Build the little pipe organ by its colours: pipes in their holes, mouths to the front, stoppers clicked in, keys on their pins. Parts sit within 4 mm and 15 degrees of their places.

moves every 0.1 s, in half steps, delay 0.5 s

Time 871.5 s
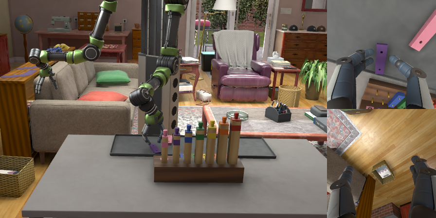C518 R318657805500600500447500415126t500425646i512574647m488574647e395593795 L493674646501600500596499530035t500527645i512474646m488474647e509595717

hold
Lt500496500i500504500m500505500
L502502501t500495500m500506500
Li500504500m500506500
Lt500495500i500505500m500505500
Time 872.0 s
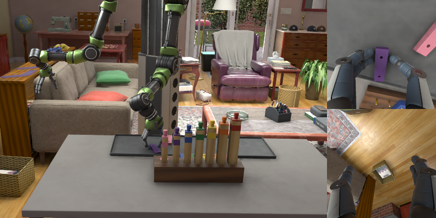C518 R318657805500600500447500415126t500425646i512574647m488574647e395593795 L493680646500600500596500530037t500527645i512474646m488474647e508594715

Lt500498500i500501500m500502500
L503500500t500492497i500506498m500507497
L503490500t500485494i500511496m500513495
L504476498500502500500t500482492i500514495m500515494
L509452489500504500500t500483493
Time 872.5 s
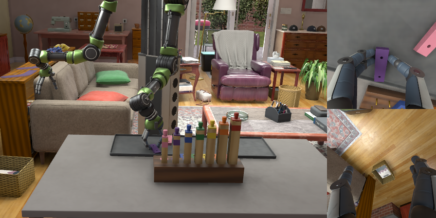C518 R318657805500600500447500415126t500425646i512574647m488574647e395593795 L493680646500600500596500530028t500523645i512477646m488478647e508594715

L521434475500508500500m500515495
L539430444499512502500t500484494
L559436414500518500500
L574454390500522500500
L584468375500526500500
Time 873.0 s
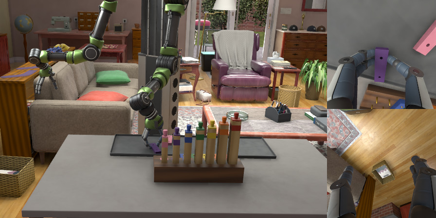C518 R318657805500600500447500415126t500425646i512574647m488574647e394593795 L493678646500600500596500529022t500519644i512480646m488480646e508594716

L585484368498528499500
L582496371498526499500
L567506392498522499500
L548510418497516500500
L528508451497510500500
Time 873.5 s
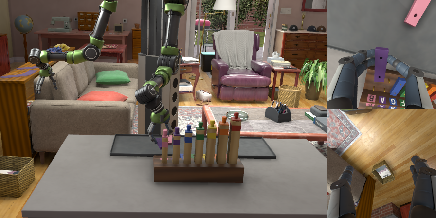C518 R318657805500600500447500415126t500425646i512574647m488574647e394593795 L501667633500600500598500520022t500519644i512480646m488480646e509593711

hold
hold
L503500497
hold
hold
